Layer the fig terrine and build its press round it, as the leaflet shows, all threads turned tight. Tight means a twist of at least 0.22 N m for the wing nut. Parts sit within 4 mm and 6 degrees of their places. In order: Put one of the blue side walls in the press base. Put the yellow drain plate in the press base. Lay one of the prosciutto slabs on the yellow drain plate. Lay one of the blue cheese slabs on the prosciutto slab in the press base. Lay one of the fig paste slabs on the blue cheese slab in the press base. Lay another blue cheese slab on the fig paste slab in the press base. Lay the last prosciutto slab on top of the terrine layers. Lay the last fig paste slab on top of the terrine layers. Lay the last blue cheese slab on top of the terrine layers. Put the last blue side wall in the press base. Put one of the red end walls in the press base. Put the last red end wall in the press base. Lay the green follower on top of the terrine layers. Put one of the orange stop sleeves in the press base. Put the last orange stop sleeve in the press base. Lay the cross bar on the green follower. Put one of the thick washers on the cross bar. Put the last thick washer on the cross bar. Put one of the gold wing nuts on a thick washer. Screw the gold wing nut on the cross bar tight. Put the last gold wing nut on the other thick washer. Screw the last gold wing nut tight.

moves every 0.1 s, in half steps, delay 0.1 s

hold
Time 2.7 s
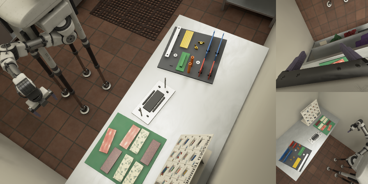C563 R356794381501600500564499577110e304761450

Re500508496
Re498522489
hold
hold
hold
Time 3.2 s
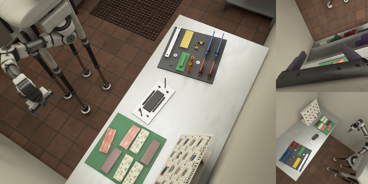C563 R356794381501600500564499577110e304764449

hold
B505501501
B516502504
B529504507
B541505510
B551506512
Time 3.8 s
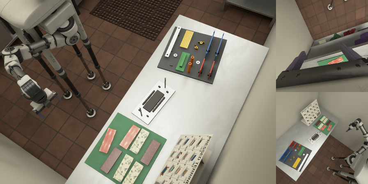C563 R367794376501600500563499578110e314764443

B558507513
B564509515
B566509516
B567509516
B564509515
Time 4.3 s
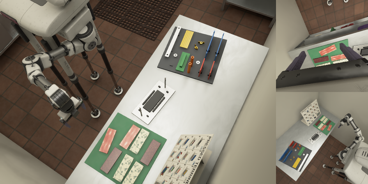C563 R405794362501600500558499581110e348764426

B559508514
B552507512
B543505510
B532504508
B520503505
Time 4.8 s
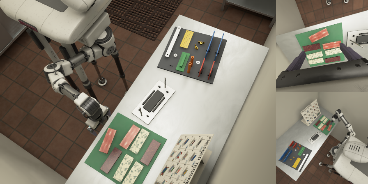C563 R435794352500600501555499584110e375764413

hold
hold
hold
hold
hold
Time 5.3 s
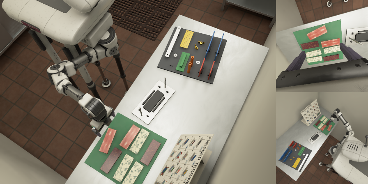C563 R436794352501600500555499584110e377764413

hold
hold
R514498515500500500460
R532496529500498500460
R553500547500486500460
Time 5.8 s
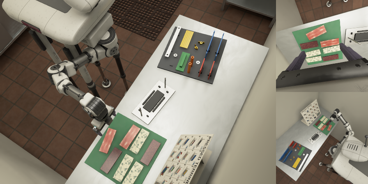C563 R439794353501600500554499584110e377764413

R567506562500474500460e509496495
R576512571500470500460e514496492
R581514575500470500460e519498486
R582516576500472500460e525500480
R582516576500474500465e530498477
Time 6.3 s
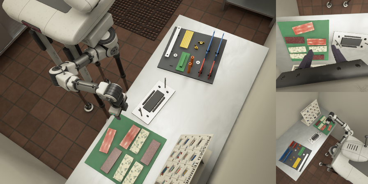C563 R457796370500600500534500594052e380763411

R582516576500474500500e536498475
R582518576502474499500e544496473
R581518575502474499500e550496471
R581516575500474500500e558492472
R582516576500472500500e565490472
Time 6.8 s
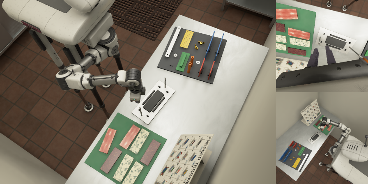C563 R479800390500600500511500599024e391762404

R582516576502472499500e569492471
R581516575502474499500e577494472
R581516575500474500500e583492475
R582516576500474500500e589490481
R582516576499474498500e594492485
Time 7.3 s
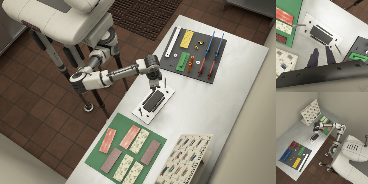C563 R503805412500600500485500599024e415759396

R581516575501474497500
R581516575502472499500e611526481
R581516575500472500500e615530488
R584516575500474500500e613516501
R582514576500474500500e607502514
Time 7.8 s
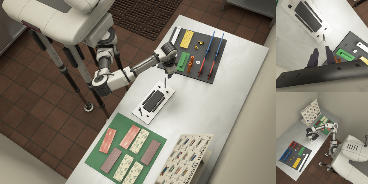C563 R522809429500600500463500593024e438762393

R582514576502474499500e604502520
R582516576501474497500e604504528
R582516576501474497500e604506535
R582516576500474500500e600510540
R581516575500474500500e599514547
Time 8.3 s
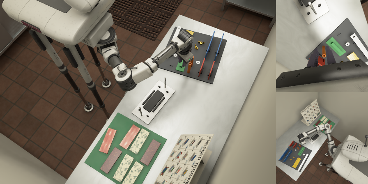C563 R543813449500600500443500582024e466763399

R581516575500474500500e594512553
R582514576501472497500e591512559
R582514576501472497500e586514564
R582516576499474498500e583518571
R581516575500474500500e580520577
